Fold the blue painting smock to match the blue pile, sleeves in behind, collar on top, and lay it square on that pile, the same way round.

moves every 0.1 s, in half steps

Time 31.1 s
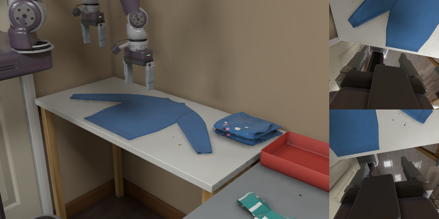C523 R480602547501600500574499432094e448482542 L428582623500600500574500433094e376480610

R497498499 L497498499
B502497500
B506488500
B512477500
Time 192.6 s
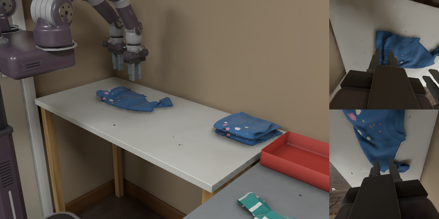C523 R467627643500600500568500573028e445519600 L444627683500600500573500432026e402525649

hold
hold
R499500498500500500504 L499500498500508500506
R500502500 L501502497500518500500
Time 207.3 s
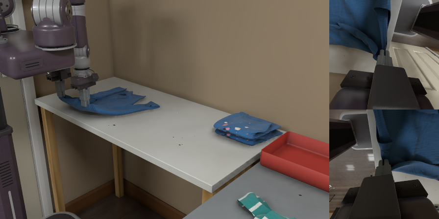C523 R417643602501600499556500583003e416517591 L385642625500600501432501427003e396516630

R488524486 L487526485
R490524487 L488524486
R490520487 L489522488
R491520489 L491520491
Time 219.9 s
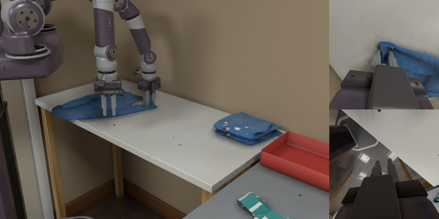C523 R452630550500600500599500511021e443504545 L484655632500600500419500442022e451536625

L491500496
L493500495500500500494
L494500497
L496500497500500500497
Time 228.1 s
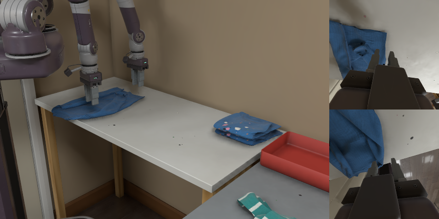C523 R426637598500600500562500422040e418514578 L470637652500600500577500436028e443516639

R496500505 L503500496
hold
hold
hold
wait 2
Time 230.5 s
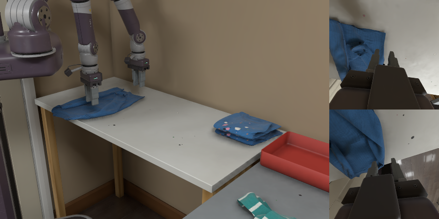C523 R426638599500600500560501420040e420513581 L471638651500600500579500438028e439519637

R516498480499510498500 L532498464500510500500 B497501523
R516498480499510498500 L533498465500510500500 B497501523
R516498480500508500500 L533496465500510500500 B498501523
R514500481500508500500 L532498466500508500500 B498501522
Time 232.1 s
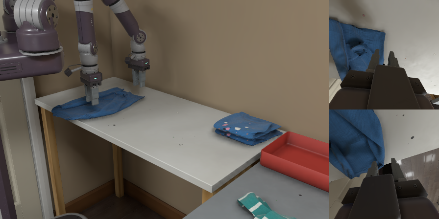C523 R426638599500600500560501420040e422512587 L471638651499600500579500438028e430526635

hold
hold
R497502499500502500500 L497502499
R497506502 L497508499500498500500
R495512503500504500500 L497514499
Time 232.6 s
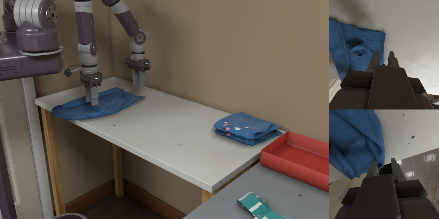C523 R426638599500600500559500419040e422513587 L471638651499600500579500438028e431527635

R495516503500506500500 L498518501500498500500
R495520503500508500500e495522503 L497522502502496499500e502514503
R493522504501508497500 L497524502
R493526504499508498500 L496528500500496500500
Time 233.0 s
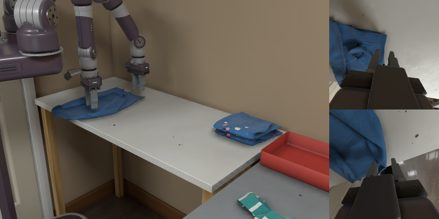C523 R424643600500600500555500416040e421517589 L471644652500600500580501440028e431531636

R493530504500508500500 L496530500499496498500
R495530503 L496530500
R497530502502502499500 L496530500500498500500
R497528499 L497526499
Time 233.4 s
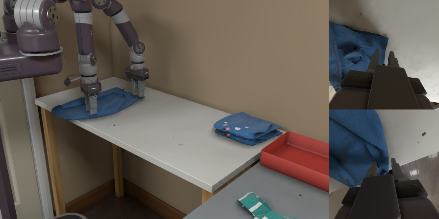C523 R423650601500600500551500414040e421524591 L470651652500600500582500442028e431537637

R497526499 L497524499
R497522499 L499518498
R499516498 L499512498
R499506498 L499506498
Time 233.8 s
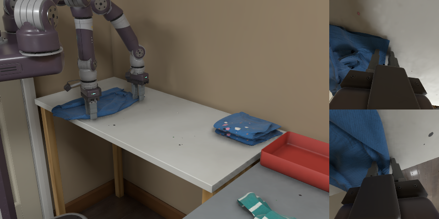C523 R423655602500600500551500414040e420529592 L470655652500600500582500443028e431541637

Re499506489
hold
Re500506491
Re500506491
R499500498
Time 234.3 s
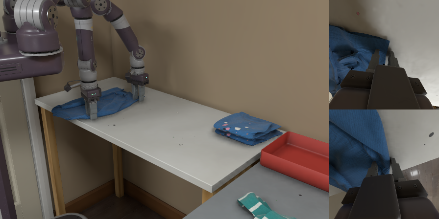C523 R423655602500600500551500414040e420529592 L470656652500600500582500442028e431542637

R499500498499500498493 L498498501502500499493
R497502502
R495502503500500500493 L496500500500500500500
R494502506 L494500501500500500493
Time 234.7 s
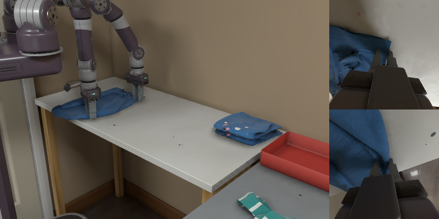C523 R423655603500600501551500414028e420529591 L469656653500600500582500443021e431542637

R494502506498500501493 L492498502
R494502506 L493498504500500500495
R495502503500500500493 L495498503
R494502506 L494498501500500500497
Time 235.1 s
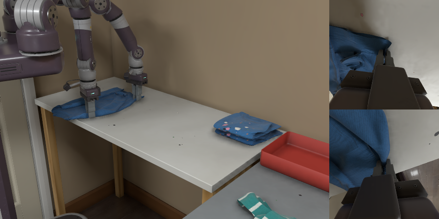C523 R422655604500600500551500414014e419529592 L468656653500600500582500442008e431541638

R493502504500500500494 L494498501
L494500501500500500497
R497502499500500500497
hold
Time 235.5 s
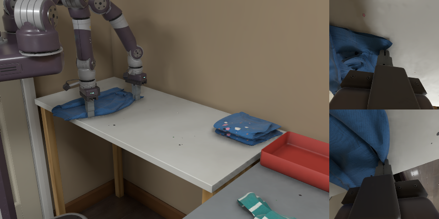C523 R421655605500600501551500414005e418529592 L467656654500600500582500442002e431541638

R498502497500500500497 L499498498500500500504
hold
hold
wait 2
R499502498497500499504
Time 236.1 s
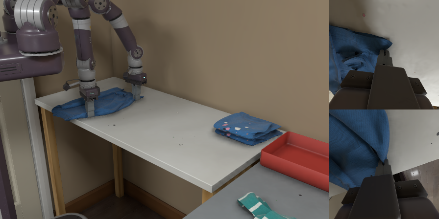C523 R421655605500600501551501414004e418529592 L467656654500600500582500442002e431541638

hold
R498502497500500500500
hold
hold
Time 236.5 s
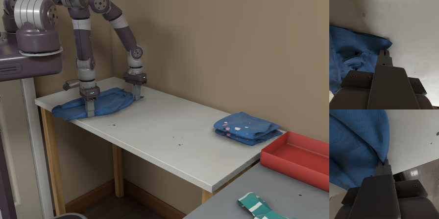C523 R421655605500600500551500414004e418529592 L467656654500600500582500442002e431541638

hold
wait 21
R498498497500498500500 L499494498
R499494498500496500500 L499490498500502500500
R497490499500494500500 L497486499500504500500
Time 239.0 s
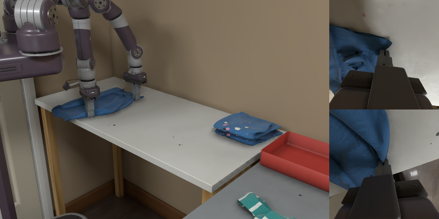C523 R421655605500600500552500415004e418529592 L467655654500600500581500442002e431540638

R496484500500494500500 L497484502500504500500
R496480500497492499500 L497480502499504498500
R496478500497490499500 L494478501499506498500
R494478501499490498500 L495476503499506498500
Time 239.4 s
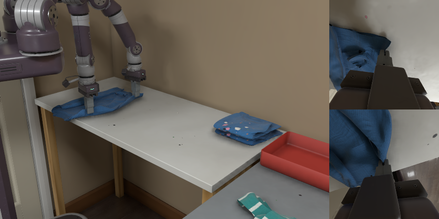C523 R420652606501600499557499418004e417525592 L467652655501600500580499440002e430536639

R493478504499490498500 L491478505499506498500
R491478505496488497500 L490478506498506497500
R490478506496488497500 L490478506495506496500
R488482507496488497500 L489480509495508496500
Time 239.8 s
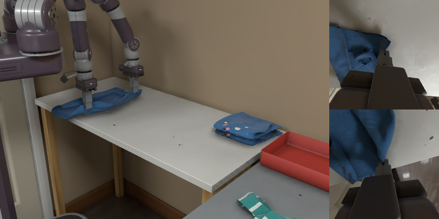C523 R419646607502600497564496423004e414522591 L465647656504600497576496435002e428531641

R489484509495486496500 L487484510494508494500
R487488510495486496500 L487488510494508494500
R487492510495488496500 L487492510493508492500
R487496510494486494500 L487496510491508491500
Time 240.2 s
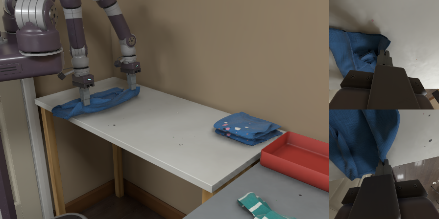C523 R416644610506600494571492430004e410520592 L462644659508599493572489431002e425528645

R489500509494486494500 L486500508491508491500
R490506506496488493500 L489504509491506491500
R490508506495488491500 L491508508491506491500
R491512505493488492500 L491512505490506490500
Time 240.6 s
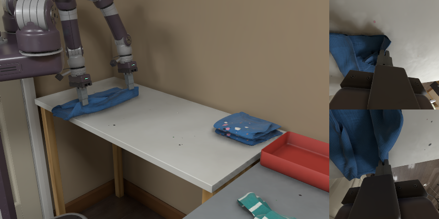C523 R414645612512599491577485438004e406523593 L460646661514598485567479429002e422529650

R493512504493488492500 L491514505490506490500
R493514504495490491500 L493514504492506491500
R495514503496490493500 L495512503492506491500
R496514500496492493500 L496512500491504491500
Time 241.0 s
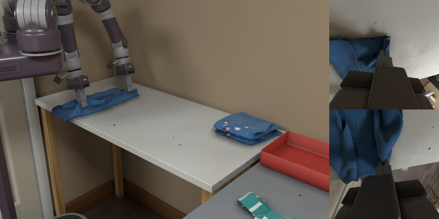C523 R412648613518598488580478445004e402528594 L458649662519596478562471428002e418534654

R496512497496492493500 L497510499492504493500
R497510499497494495500 L499510498494504494500
R499508498498496497500 L499508498494502494500
hold
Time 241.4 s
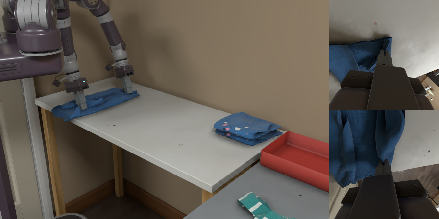C523 R412651613523596486582473450004e400531595 L458652663524593471558463428002e417538656

hold
hold
hold
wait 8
R499498498499498498500
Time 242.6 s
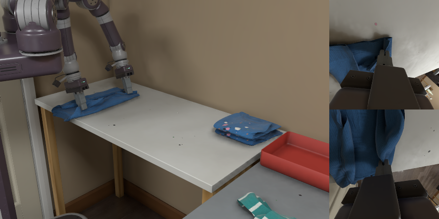C523 R412651613523596486582472450004e400531595 L458652663524593471558462428002e416539657

hold
R499498498500500500500
hold
hold
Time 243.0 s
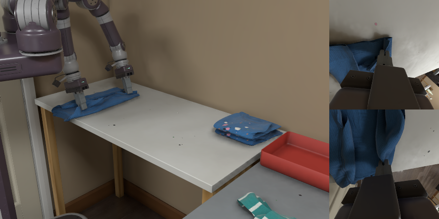C523 R412651613524596485582472450004e399532595 L458652663524593471558462428002e416539657

R497498499 L496498500
R494496501499498498500 L493496504499502498500
R492496502 L492494507496500497500
R491498505499498498500 L491496508495500496500
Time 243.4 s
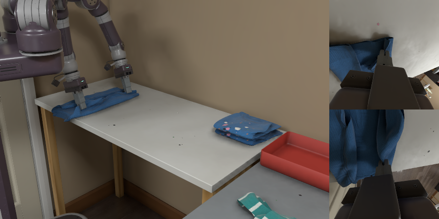C523 R411651614525596485582471451004e398532595 L457651664525592470558461428002e415539658

R490500506501496497500 L491500508495500496500
R489502504500496496500 L492502507495500496500
R492502502 L493504504496500497500
R496502500499498498500 L495504503
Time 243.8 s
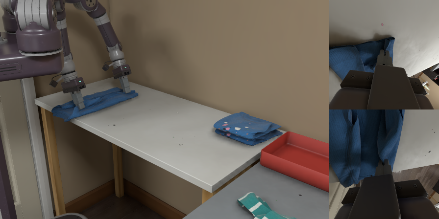C523 R409651615527595485583469453004e396533595 L455652666527590466557457430002e413541660

R497502499 L497500502499500498500
hold
R499498498
R499498498
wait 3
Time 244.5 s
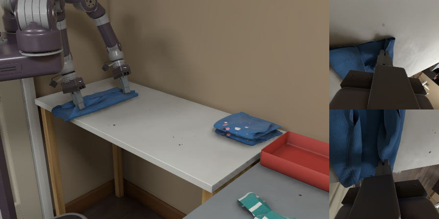C523 R409652616527595485583469454004e396534596 L455652666528590466556456430002e412541661

R499498498500500500520 L499498498500500500519
hold
hold
hold
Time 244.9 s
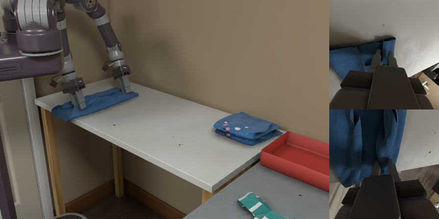C523 R409652616527595485583469454024e396534596 L455652667528590466556456430021e412541661

hold
hold
R497498499 L497496499503500501500
R494494501501500502500 L495494503504500503500
R491490505503500505500 L491490508505500504500
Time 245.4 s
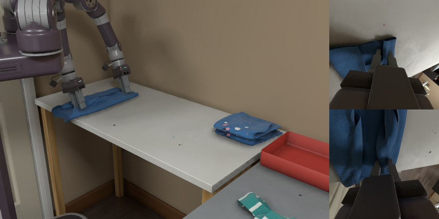C523 R408651616527595485583469454024e396533596 L454652667527590467557457430021e413541661

R489488509504500507500 L488486511507500505500
R485486511505500509500 L485486513508500507500
R482486513506500510500 L481486515511502508500
R483484514508500514500 L479484519513504511500
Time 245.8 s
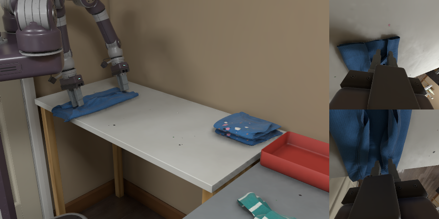C523 R405649619521597489585476453024e396530596 L451650670523593472558464427021e412536661

R487482514509500516500 L479484519514506513500
R494480510509500516500 L483482514516506512500
R498478508508498514500 L485478511515506510500
R500476504507496512500 L488474507512508509500
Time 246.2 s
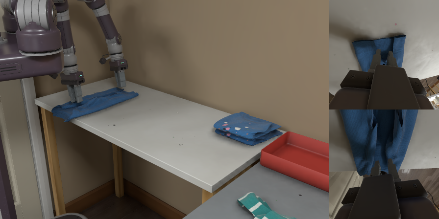C523 R403645622510599495587489452024e399524595 L447646674514597482557477421021e413530660

R503472505506498510500 L490472506512508509500
R505472504505498509500 L491472505512506509500
R505474504504498507500 L495472503511506508500
R504478503503498505500 L496476500507506505500
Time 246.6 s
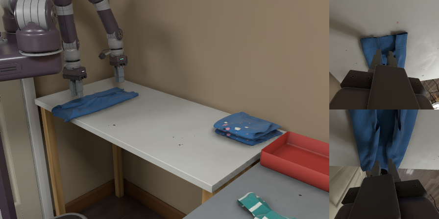C523 R404639623503600499589497454024e403519594 L446640676507599490554488417021e414523657

R501482502503498505500 L495482498505504504500
R500488500 L496486497505502504500
R502494499501500502500
R501496497
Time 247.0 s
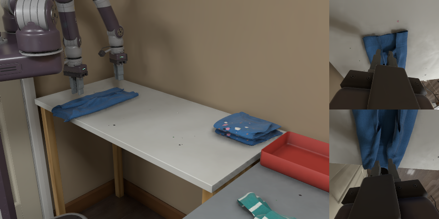C523 R405637624501600500589500454024e404516593 L445638676504600493553492415021e415521656

hold
hold
R503498498500496500508 L498496501500504500510
R512498500500494500500 L498496501502506499500
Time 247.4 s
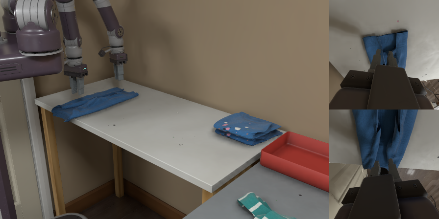C523 R405636624500600500589500455026e405516593 L445638676504600493552492415021e415521656

R519496501500490500500 L497496502502510499500
R522496499500488500500 L497496502503512501500
R526494501500486500500 L495494503503514501500
R529494502500484500500 L495494503503516501500
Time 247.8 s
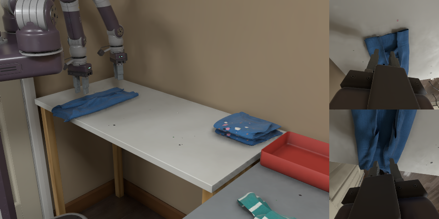C523 R410636625500600500593500463032e408516593 L444637677504600494544493411031e414520656

R533494502500482500500 L496494505503518501500
R536496503500480500500 L494494506503520501500
R538496506500478500500 L494494506503520501500
R539494508500478500500 L494494506503522501500
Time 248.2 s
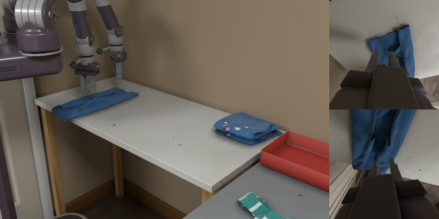C523 R418635626500600500598500478032e414516593 L443636679502600495531495405031e414520657

R542494509500476500500 L494494506503524501500
R541494511502476499500 L492494507505526502500
R540496514502474499500 L492494507505526502500
R539496517500472500500 L492496507503526501500
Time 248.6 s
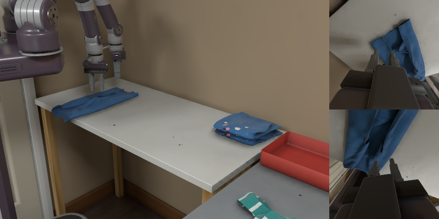C523 R427634629500600500600500497032e419517593 L442635681501600498512498401031e413519657

R537496521500472500500 L493496508503528501500
R534498524500472500500 L495496507505528502500
R534498527502472499500 L494498506503530501500
R530498529502470499500 L494498506500530500500
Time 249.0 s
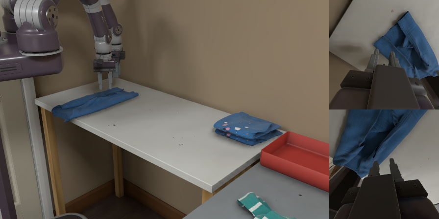C523 R436634635500600500598500518032e424521594 L441635683500600500490500401031e413519657

R528498530500470500500 L494498506500530500500
R529498532500472500500 L494498506500530500500
R528500530502472499500 L495498503500530500500
R527500528502472499500 L495498503502530499500
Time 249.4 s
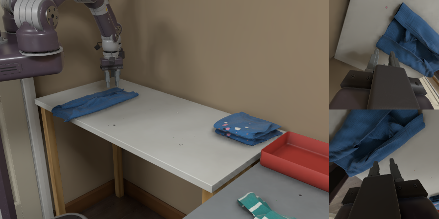C523 R442634642500600500592500540032e427526596 L440635685500600500467500405031e412519658

R526500527502472499500 L495500503502528499500
R526500527502474499500 L495500503500526500500
R524500526502476499500 L497500502500524500500
R523500524500478500500 L497500502500522500500
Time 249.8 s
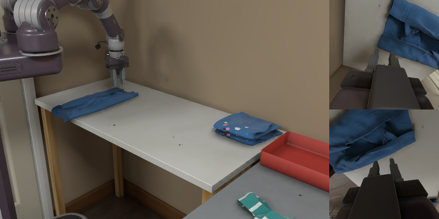C523 R447634647500600500583500556032e430532597 L439636686500600500451500413031e411519659

R521500521500480500500 L497500502500520500500
R519500517502482499500 L497500502500518500500
R516500516502484499500 L496500500500516500500
R512500514502486499500 L497498499500514500500
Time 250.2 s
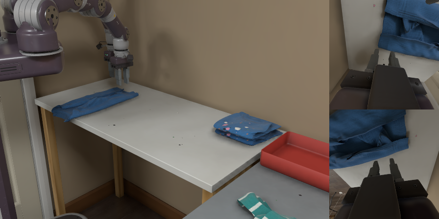C523 R452635653500600500573500569032e432539598 L438636687500600500437500422031e411520660

R510500510502490499500 L497498499501512502500
R508500507500492500500 L499498498503510501500
hold
L499498498500502500500
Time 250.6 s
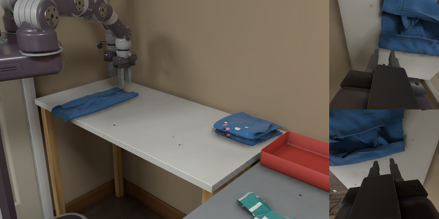C523 R454635655500600499568500573032e432543598 L438636687500600501432500427031e411520659

hold
R499498498
hold
hold
